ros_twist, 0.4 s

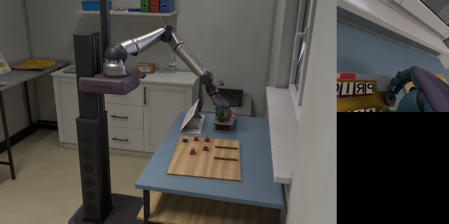R 615 128 79, -1 0 -100, 84 -54 -1, 35, tips 15 22 124, 24 72 126, 6 72 125, -10 41 65, -22 40 59. Base. Camera 750 -1660 750, -22 91 -34, 97 24 1

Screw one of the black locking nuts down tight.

twist: {linear: {x: -0.001, y: 0.000, z: -0.001}, angular: {x: -0.01, y: 0.00, z: 0.69}}
gripper: {position: 0.035}
thumb: {thumb_x: 0.000, thumb_y: 0.000, thumb_z: 0.000}
index: {index_x: 0.000, index_y: 0.000, index_z: 0.000}
middle: {middle_x: 0.000, middle_y: 0.000, middle_z: 0.000}
ring: {ring_x: 0.000, ring_y: -0.002, ring_z: 0.003}
little: {little_x: -0.001, little_y: -0.003, little_z: 0.002}
cmd_vel: {linear: {x: 0.000, y: 0.000}, angular: {z: 0.000}}
